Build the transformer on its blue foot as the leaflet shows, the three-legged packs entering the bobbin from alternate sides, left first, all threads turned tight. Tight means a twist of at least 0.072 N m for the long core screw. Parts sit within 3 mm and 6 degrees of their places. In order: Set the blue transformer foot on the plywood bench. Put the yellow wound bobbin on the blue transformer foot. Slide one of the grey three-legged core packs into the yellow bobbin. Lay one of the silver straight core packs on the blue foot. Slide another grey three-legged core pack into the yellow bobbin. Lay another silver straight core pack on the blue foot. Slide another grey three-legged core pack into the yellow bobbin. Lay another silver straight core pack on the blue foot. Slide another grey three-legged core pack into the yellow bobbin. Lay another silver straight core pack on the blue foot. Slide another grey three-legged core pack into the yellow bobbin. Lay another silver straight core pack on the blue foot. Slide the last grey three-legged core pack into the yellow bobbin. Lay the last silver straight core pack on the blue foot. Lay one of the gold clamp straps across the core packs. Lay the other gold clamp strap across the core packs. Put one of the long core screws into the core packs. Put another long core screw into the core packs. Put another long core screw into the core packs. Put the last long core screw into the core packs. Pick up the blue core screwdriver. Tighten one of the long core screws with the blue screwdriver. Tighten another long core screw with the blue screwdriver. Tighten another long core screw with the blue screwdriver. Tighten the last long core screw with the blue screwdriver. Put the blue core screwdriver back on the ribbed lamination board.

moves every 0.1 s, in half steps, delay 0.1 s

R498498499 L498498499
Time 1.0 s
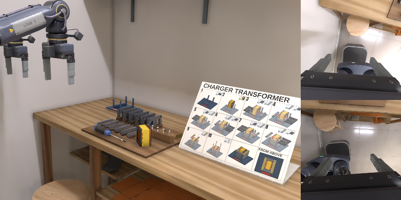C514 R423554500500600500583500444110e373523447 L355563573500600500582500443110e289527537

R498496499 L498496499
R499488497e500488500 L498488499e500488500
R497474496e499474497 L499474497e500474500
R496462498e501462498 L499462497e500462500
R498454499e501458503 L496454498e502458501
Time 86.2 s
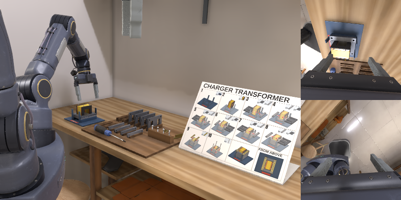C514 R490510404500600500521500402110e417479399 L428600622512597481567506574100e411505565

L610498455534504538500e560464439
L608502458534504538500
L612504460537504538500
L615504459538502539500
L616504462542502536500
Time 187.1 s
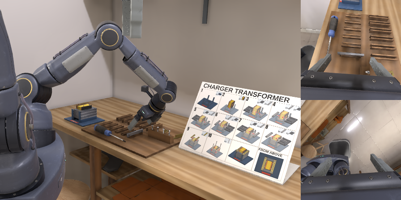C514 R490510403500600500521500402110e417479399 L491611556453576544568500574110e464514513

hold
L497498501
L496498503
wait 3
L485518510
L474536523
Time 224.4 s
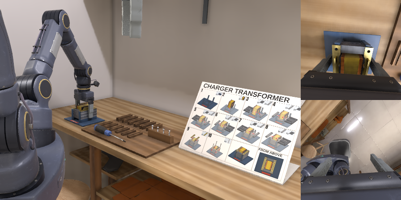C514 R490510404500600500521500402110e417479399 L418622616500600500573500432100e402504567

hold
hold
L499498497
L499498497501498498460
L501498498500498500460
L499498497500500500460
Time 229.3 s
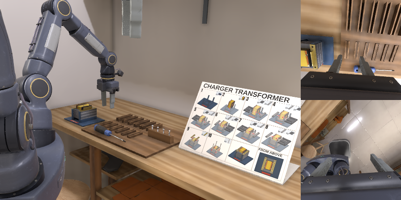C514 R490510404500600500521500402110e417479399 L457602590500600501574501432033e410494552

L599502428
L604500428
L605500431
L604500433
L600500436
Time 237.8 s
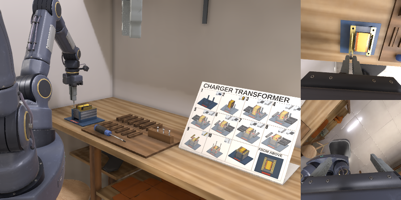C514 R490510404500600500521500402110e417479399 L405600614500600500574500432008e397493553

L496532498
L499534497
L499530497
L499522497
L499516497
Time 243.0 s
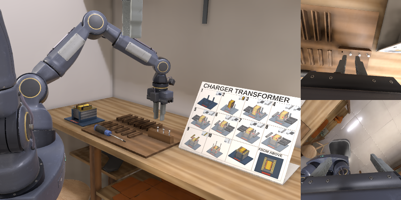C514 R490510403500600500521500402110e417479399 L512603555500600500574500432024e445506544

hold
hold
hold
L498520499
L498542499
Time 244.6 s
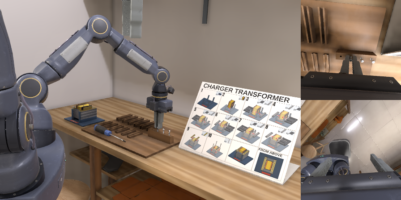C514 R490510404500600500521500402110e417479399 L512613555500600500574500432008e448510545

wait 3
L498472499
L498446499
L498432499
L496432503
L482438517
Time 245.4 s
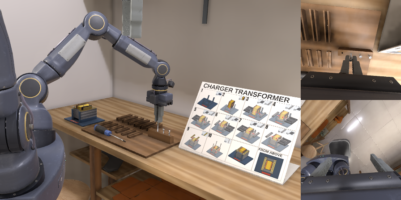C514 R490510403500600500521500402110e417479399 L512602555500600500574500432008e444505544

L460448537
L431466561
L412484576
L402494582
L399494582501500503500
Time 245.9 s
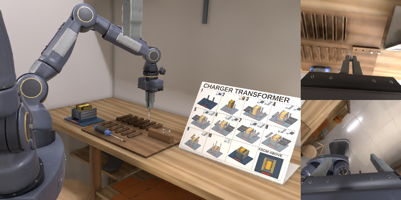C514 R490510404500600500521500402110e417479399 L497593569500600500574500432008e429498548

L400494581
L400492578
L397490579
L398490577
L400490576
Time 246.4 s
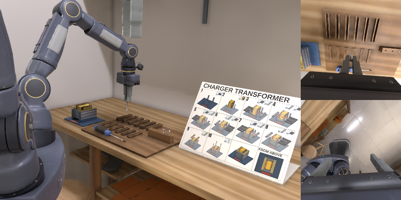C514 R490510404500600500521500402110e417479399 L471591590499600500574501432008e414494551

L400490578
L400490576
L398492577
L400496573
L399500575
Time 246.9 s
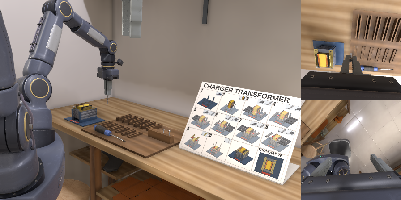C514 R490510404500600500521500402110e417479399 L444589611499600500574501432008e406494554

L398506572501500498500
L406512566
L425516551
L444514536
L471506516
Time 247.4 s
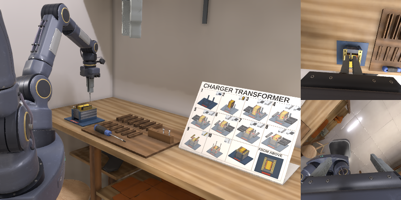C514 R490510404500600500521500402110e417479399 L421593628500600500574500432008e403499561

hold
L499498497
hold
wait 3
L500498496
hold
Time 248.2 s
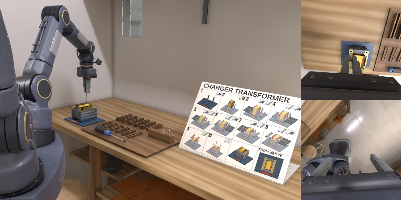C514 R490510404500600500521500402110e417479399 L419593630500600500574500432008e403499561

hold
hold
L499508497
L499518497501500503500
L499520497
L498514499
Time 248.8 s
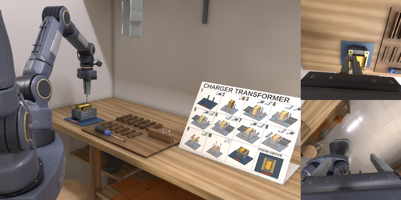C514 R490510404500600500521500402110e417479399 L419596629498600501574501432008e404500562

L498510499
L498508499
L499508497
L499508497
hold
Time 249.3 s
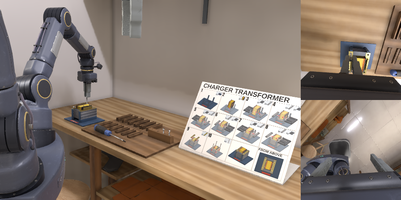C514 R490510404500600500521500402110e417479399 L419599629498600501574502432008e405501563

L496500498
hold
hold
L499510497
L499520497
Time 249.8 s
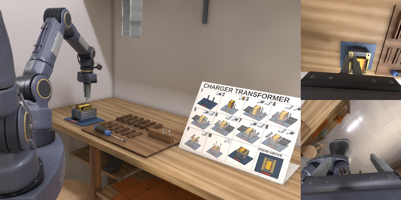C514 R490510404500600500521500402110e417479399 L419600629499600501574502432008e405502563

L499530497e497512514
L498532499
L498530499
L498522499
L499514497
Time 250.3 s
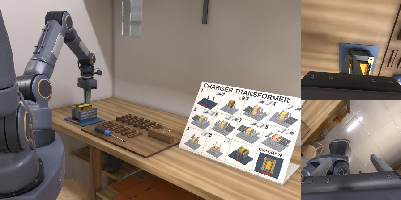C514 R490510404500600500521500402110e417479399 L419608630498600501574502432008e405505567

L499508497
hold
hold
L501500498500500500510
L501498498500500500509
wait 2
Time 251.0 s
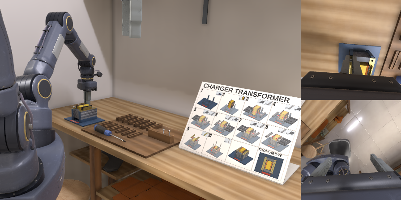C514 R490510404500600500521500402110e417479399 L419610629498600501574502432008e405505567

hold
L496498498
hold
hold
L498490499
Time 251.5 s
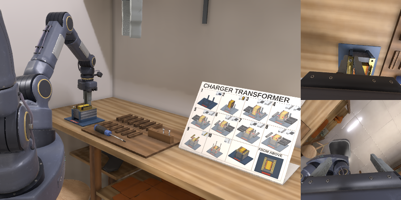C514 R490510404500600500521500402110e417479399 L419610629498600501574502432017e405505567

L498480499
L499472497
L499474497
L498480499
L498490499
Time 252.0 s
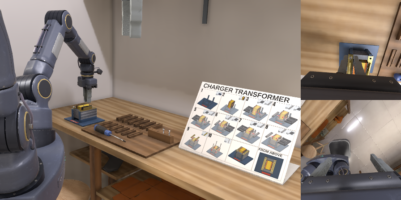C514 R490510404500600500521500402110e417479399 L419605629498600501574502432017e404503565

hold
hold
L525490479501500498507
L554482458
L581476437
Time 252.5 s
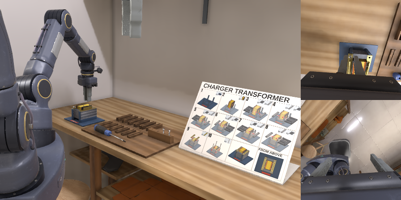C514 R490510404500600500521500402110e417479399 L423603627499600501574501432017e405501563

L595476424
L602482414
L598490414499498502500
L600494410
L600498410
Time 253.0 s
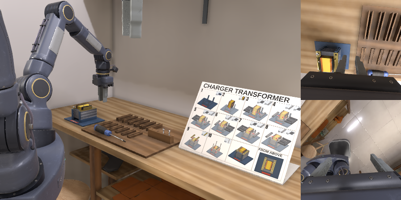C514 R490510404500600500521500402110e417479399 L448599607498600501574502433024e411495554

L600502410
L599504412
L599504412
L596506413499500497500
L601506413
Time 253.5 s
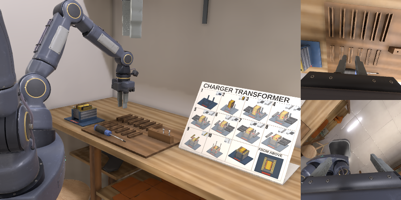C514 R490510404500600500521500402110e417479399 L475600584498600501574502433024e423496550

L602506416
L604506415498502499500
L600506415
L597504416499500497500
L593502418
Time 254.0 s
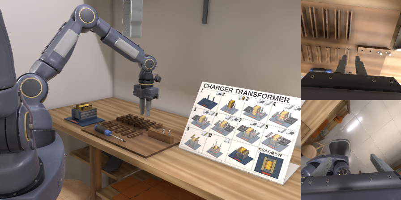C514 R490510404500600500521500402110e417479399 L502602561499600500574501433024e440502544

L577502432499500497500
L552502453
L526500477
L507498490
hold
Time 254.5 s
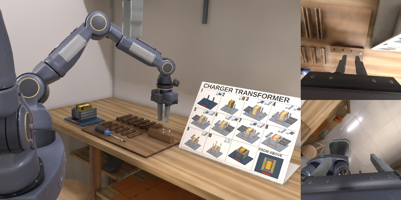C514 R490510403500600500521500402110e417479399 L517603548500600500574500433024e449506539

hold
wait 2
L497500501
L496500503
hold
hold
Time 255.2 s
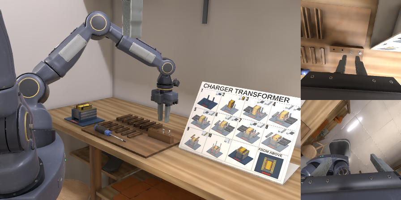C514 R490510403500600500521500402110e417479399 L517603548500600500574500433024e449506539

hold
L498520499
L499540497
L498546499
L498536499
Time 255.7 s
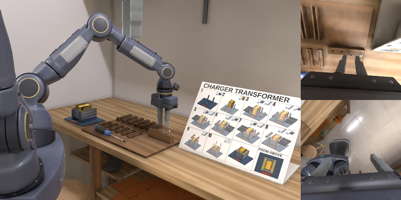C514 R490510403500600500521500402110e417479399 L517610548500600500574500433024e451509540

L498522499
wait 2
L497498501
L497498501500500500476
hold
L498498499
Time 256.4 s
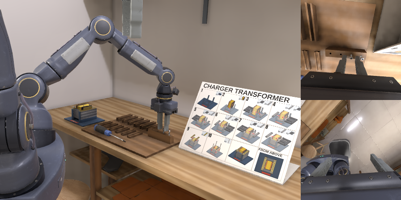C514 R490510403500600500521500402110e417479399 L517613548500600500574500433024e452510540

hold
hold
hold
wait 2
L498472499
L498444499e478480502
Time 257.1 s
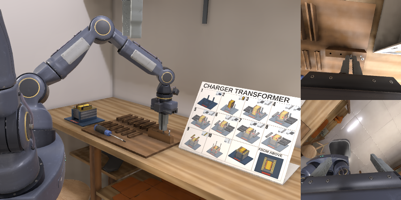C514 R490510403500600500521500402110e417479399 L517612548500600500574500433008e452509540

L498426499
L492428502
L469438515
L437454532
L407476550
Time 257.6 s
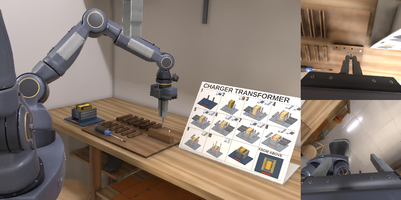C514 R490510403500600500521500402110e417479399 L513595551500600500574500433008e441501541

L389492559
L380498563
L380498563
L380498563
L378498562
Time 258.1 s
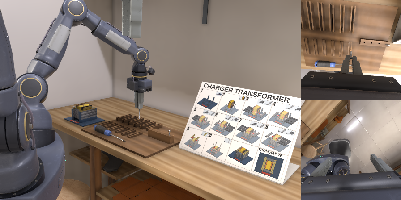C514 R490510404500600500521500402110e417479399 L484594566500600500574500433008e419492545

L379498560
L381498561
L383498562
L381496561
L383496562
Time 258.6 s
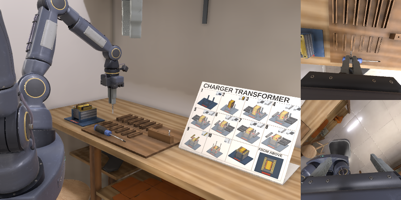C514 R490510404500600500521500402110e417479399 L452593583500600500574499433008e402488543

L384498561
L383498562
L388498558
L408498546
L437498532
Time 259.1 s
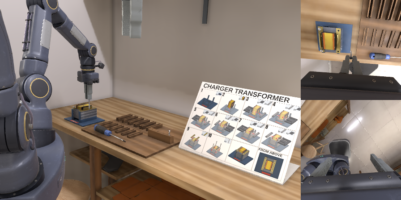C514 R490510404500600500521500402110e417479399 L422593599500600499574499433008e397487543

L467498514
L488498505
L498498499
hold
hold
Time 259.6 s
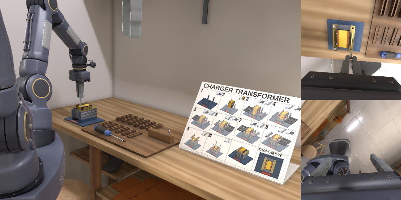C514 R490510404500600500521500402110e417479399 L416593602500600500574500433008e397487543

hold
hold
L501498498
hold
L499498497
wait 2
L499510502502500501500
L499520502
L497522501501500503500
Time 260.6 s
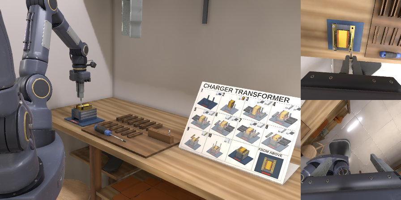C514 R490510404500600500521500402110e417479399 L417595603500600500574501433008e397488544

L498516499
L498512499
L498510499
L498508499
L499508497
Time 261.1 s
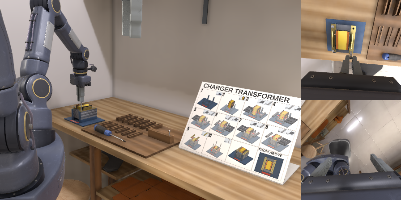C514 R490510404500600500521500402110e417479399 L417599603498600500574501433008e399489546

hold
hold
hold
L498510499
L498522499
